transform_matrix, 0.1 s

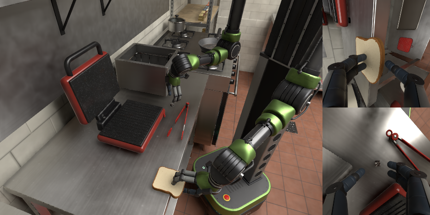R 412 -213 61, 0 0 -100, 3 100 0, 50, tips 0 -34 145, 12 33 146, -12 33 146. L 619 231 0, 57 -57 -59, -42 42 -81, 42, tips 0 29 145, 12 -30 147, -12 -30 147. Camera 871 575 703, -35 -70 -62, -90 44 1
right matrix: -1.000 0.026 0.001 0.412 0.026 1.000 -0.002 -0.213 -0.001 -0.002 -1.000 0.061; gripper: 0.050; thumb: 0.000 -0.034 0.145; index: 0.012 0.033 0.146; middle: -0.012 0.033 0.146
left matrix: -0.705 -0.416 0.574 0.619 -0.709 0.416 -0.569 0.231 -0.002 -0.808 -0.589 0.000; gripper: 0.042; thumb: 0.000 0.029 0.145; index: 0.012 -0.030 0.147; middle: -0.012 -0.030 0.147

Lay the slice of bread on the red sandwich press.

right matrix: -1.000 0.024 0.000 0.413 0.024 1.000 0.001 -0.214 0.000 0.001 -1.000 0.061; gripper: 0.051; thumb: 0.000 -0.036 0.145
left matrix: -0.705 -0.400 0.586 0.621 -0.709 0.403 -0.578 0.229 -0.005 -0.823 -0.568 0.003; gripper: 0.033; thumb: 0.000 0.024 0.145; index: 0.012 -0.025 0.147; middle: -0.012 -0.025 0.147
